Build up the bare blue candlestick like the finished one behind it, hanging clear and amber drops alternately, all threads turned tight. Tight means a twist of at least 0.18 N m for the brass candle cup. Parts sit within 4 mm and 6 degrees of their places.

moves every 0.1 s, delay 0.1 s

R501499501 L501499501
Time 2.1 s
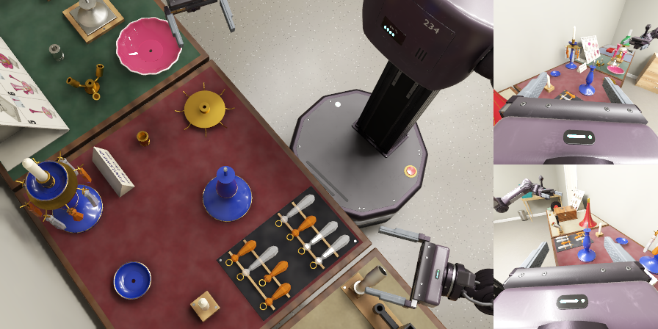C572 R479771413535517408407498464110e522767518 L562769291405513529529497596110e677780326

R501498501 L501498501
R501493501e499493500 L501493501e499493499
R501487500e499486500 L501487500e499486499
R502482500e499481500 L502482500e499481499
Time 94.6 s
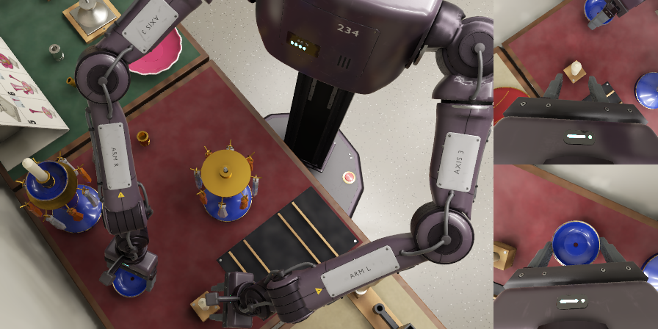C572 R433840290486594468408500539089e437724366 L484823274450587502503500600051e584733298

R512454516500483500500e476470520
R514459517500481500500e480476522
R514462517500481500500
R514461517500481500500
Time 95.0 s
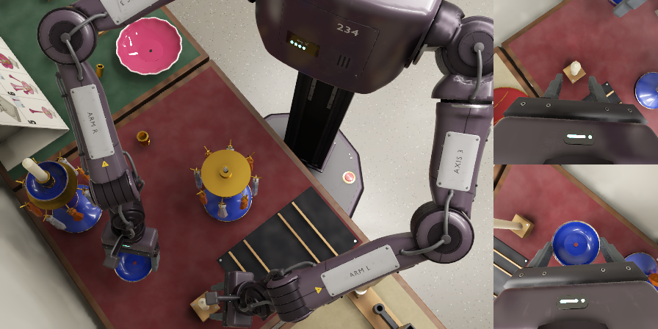C572 R438821297495593465401500514089e425710377 L484823275450587502503500600051e584733298

R514462518501480500500
R515463519501480500500
R516465520500481499500
R517466521500481499500e492488525
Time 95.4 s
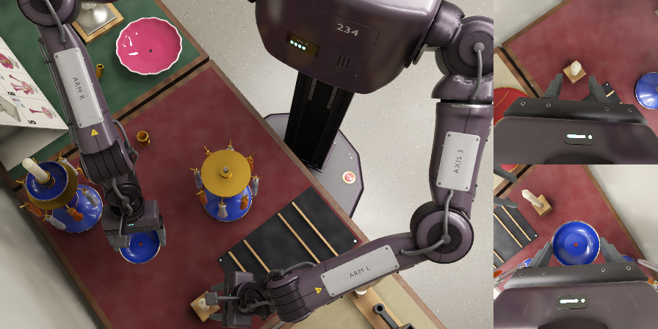C572 R444805305505594465401500485089e420699387 L484823274450587502503500600051e584733298

R517467522500481500500e494491523
R517469523500482500500
R515475520500485500500
R513482516501488500500
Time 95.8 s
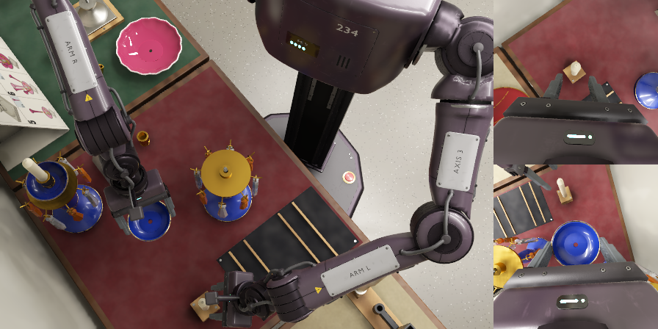C572 R451791314515593467409500458089e416694399 L484823275450587502503500600051e584733298

R513485516501488500500
R514485518500487500500
R518485525500485500500
R521486530500483500500
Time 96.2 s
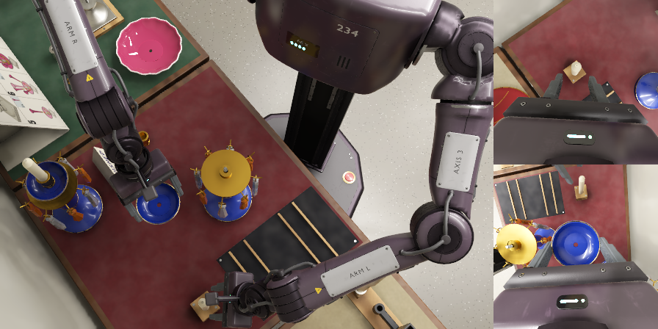C572 R457785322521593471419500441089e416691405 L484823274450587502503500600051e584733298

R523490533500481500500
R524497535500481500500
R525503535500481500500e501500508
R526507536501482500500
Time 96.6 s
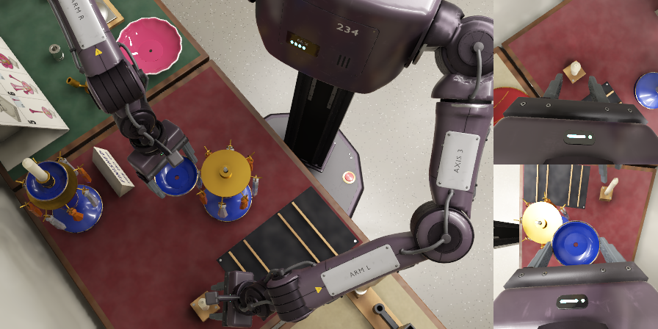C572 R466782337528593478439500421089e415691414 L484823275450587502503500600051e584733298

R525509534501486500500e499509508
R521509530500491500500
R513504518
R505501507
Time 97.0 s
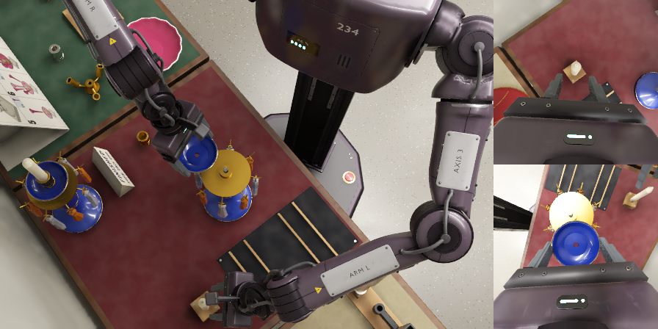C572 R476786350532594484455500411089e415694419 L484823275450587502503500600051e583733298

hold
hold
hold
hold
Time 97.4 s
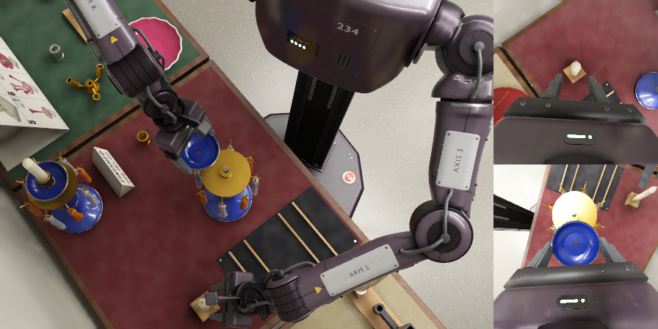C572 R476786351532594484454500411089e415695420 L484823274450587502503500600051e583733298

hold
R502499500
R502499500
hold
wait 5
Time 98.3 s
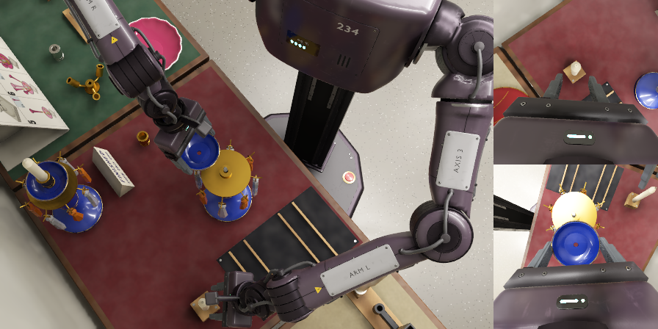C572 R476786351532593484454500411089e415695419 L484823275450587502503500600051e583733298

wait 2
R512500495
R524500489
R529500487
R529501487
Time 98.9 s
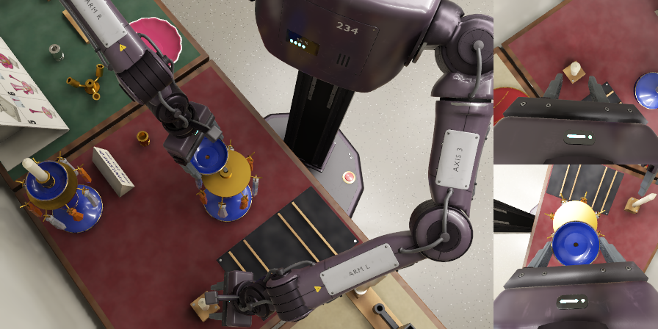C572 R482786347531594484454500411089e415694412 L484823275450587502503500600051e583733298

R523503490
R515505494
R507503498
hold
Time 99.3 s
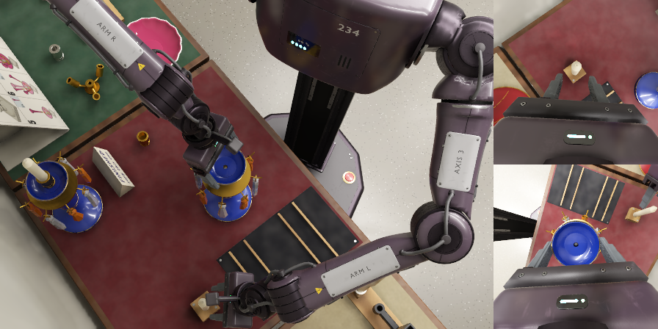C572 R491788343531594484454500411089e416694399 L484823274450587502503500600051e583733298

hold
R501499501
hold
R501502500
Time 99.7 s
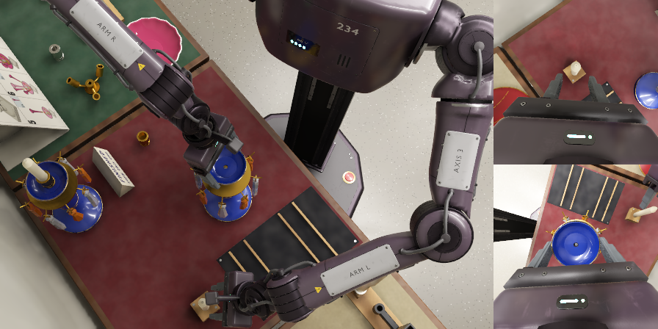C572 R491788343532593484454500411089e416694399 L484823275450587502503500600051e584733298

R501504501
R501505501
R501504501
R501503501
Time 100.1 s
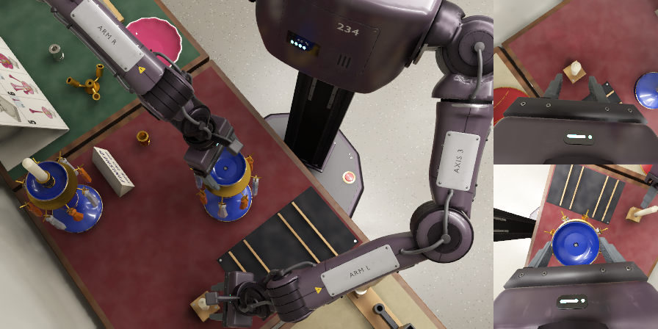C572 R491790343531594484454500411089e416695398 L484823275450587502503500600051e583733298

hold
hold
hold
R501504501
R501509501500500500521
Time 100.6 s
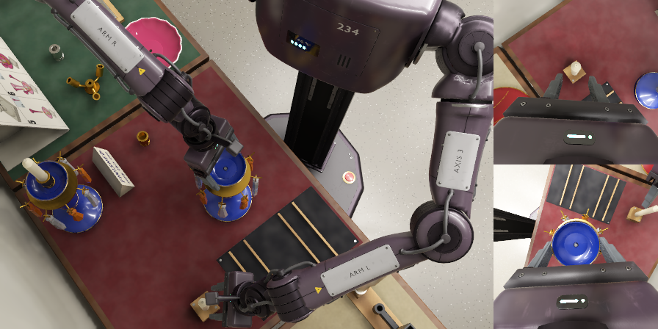C572 R491791343532594484454500411089e416696398 L484823275450587502503500600051e583733298

R501507501
hold
hold
hold
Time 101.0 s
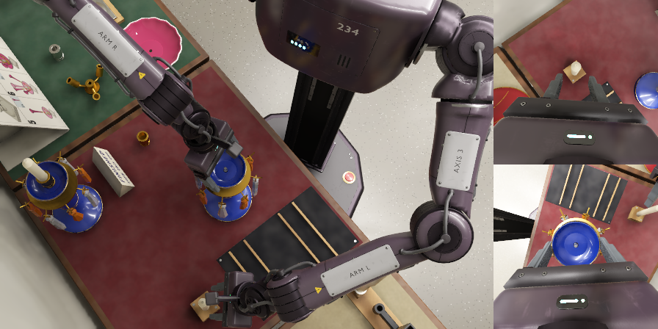C572 R490793343532593484454500411096e417697398 L484823274450587502503500600051e583733298

hold
hold
hold
R498483502
R493470505500500501460
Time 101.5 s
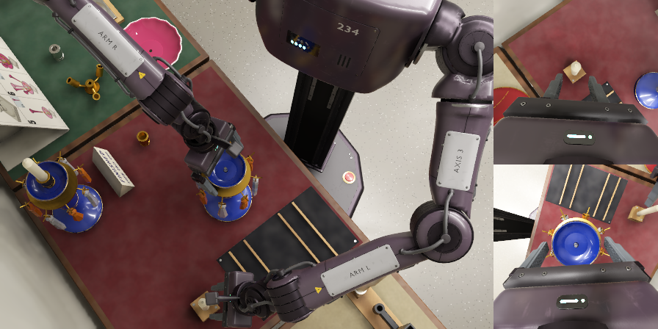C572 R490793343532594484454500411110e417697398 L484823274450587502503500600051e583733298

R483479513501500502460e497488524
R473497521502501504460
R468514524503502505460
R466526525504502505460e499515528
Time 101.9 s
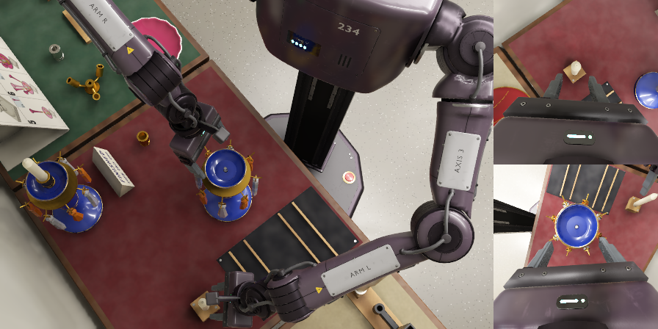C572 R481787350528595485453500411083e415693409 L484823275450587502503500600051e583733298

R465531525504502506500
R466531525503502506500
R466530525503502506500
R467530526503502506500
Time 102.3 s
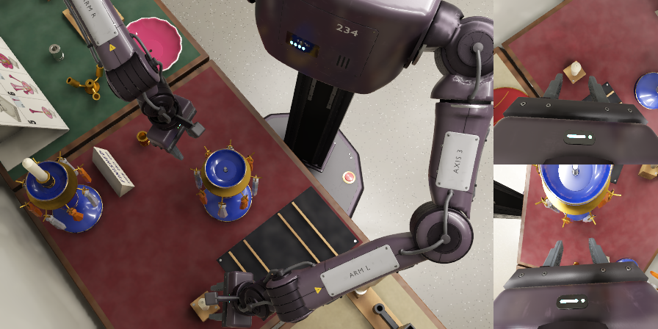C572 R465800360520598490451501413050e415699422 L484823274450587502503500600051e584733298

R467530525503502506500
R466530524503502506500
R466530525504502506500
R466530525503503506500
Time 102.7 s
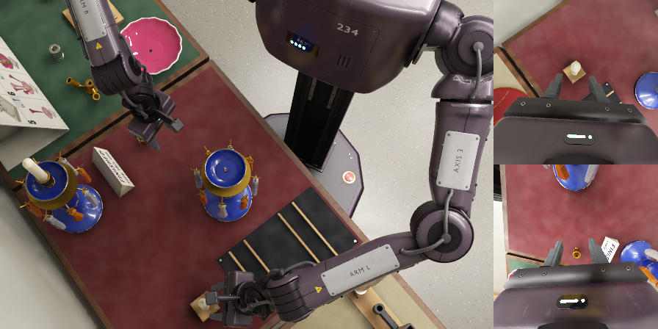C572 R450814371511599494448501415050e417702431 L484823275450587502503500600051e584733298

R467530525503503506500
R470531524503502506500e501508501 Le497500501
R479531516502501505500
R490528509502501503500
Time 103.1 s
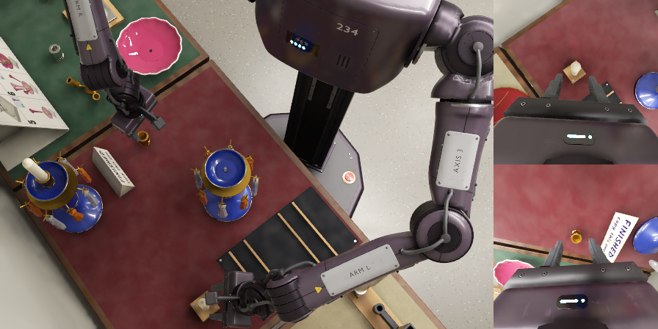C572 R436828382502600499445500416050e418705433 L484823275450587502503500600051e584733298

R497516502501501502500
R500505501
hold
hold
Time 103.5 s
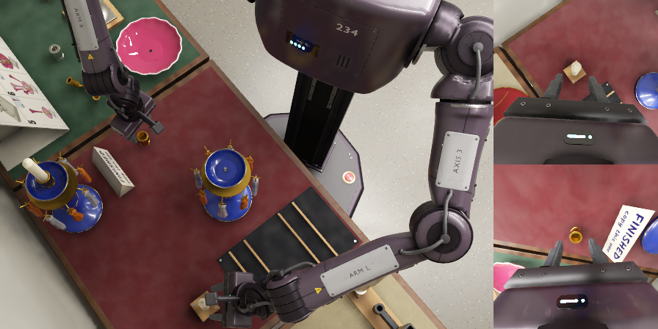C572 R434835383500600500444500417050e417707429 L484823274450587502503500600051e584733298

hold
hold
R501514500
R501528500
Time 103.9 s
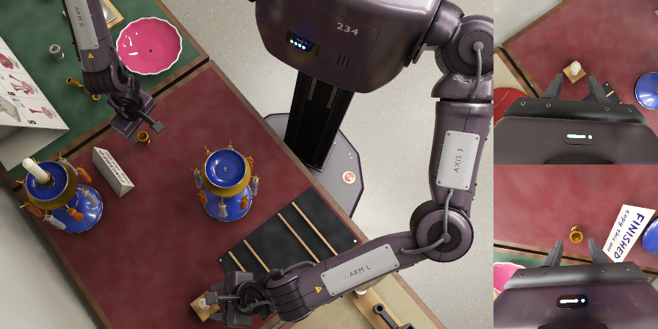C572 R434835383500600500444500417050e417707429 L484823275450587502503500600051e584733298

R501528501
R501521501
R502511501
hold
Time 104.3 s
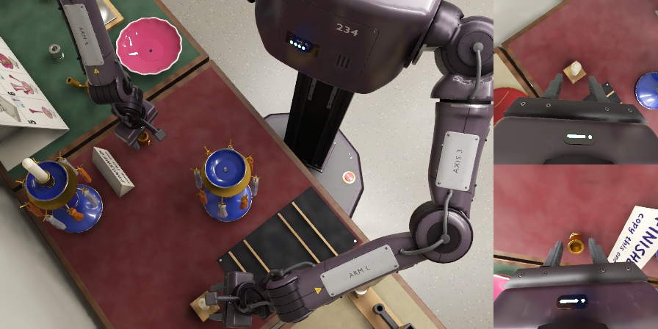C572 R433847383500600500444500417050e417713421 L484823274450587502503500600051e584733298

hold
R501499500500500500460
R501499500500500500460
R501499500500500500460
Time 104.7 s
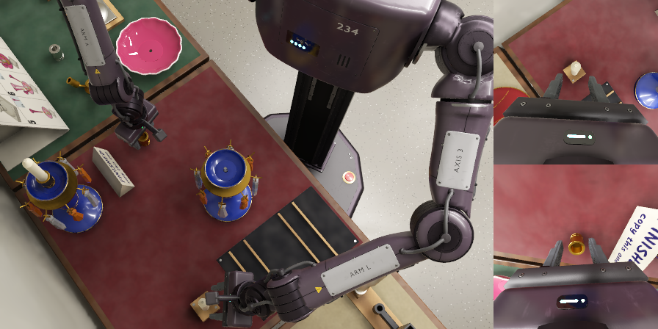C572 R434847383500600500444500417050e417714421 L484823275450587502503500600051e584733298

hold
R501499501500500500464
R501499501
hold
hold
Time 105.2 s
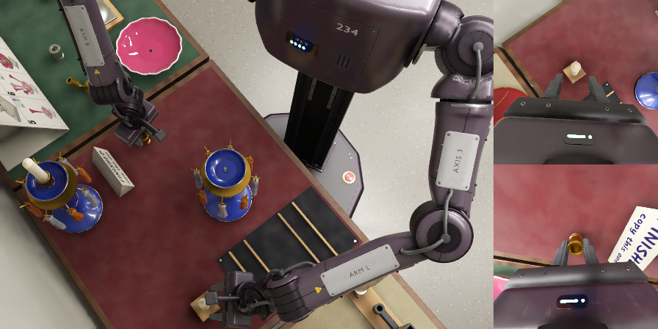C572 R434847383500600500444501417027e417714421 L484823275450587502503500600051e584733298

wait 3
R502482500500499501500
R503464498500498501500
R509454494500494500500
R515452490500489500500
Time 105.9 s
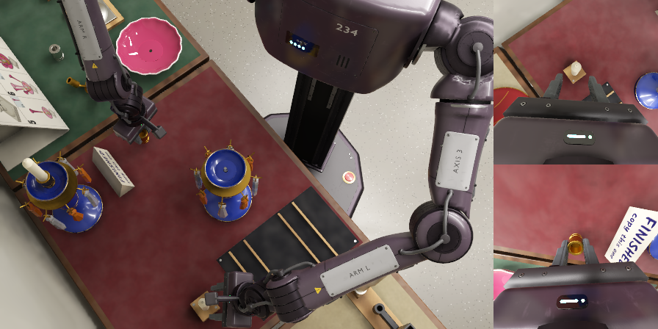C572 R434839382500600500445500416027e417710426 L484823274450587502503500600051e584733298

R520453485500485500500
R524455481500483500500
R525456479501482500500
R526458479501481500500
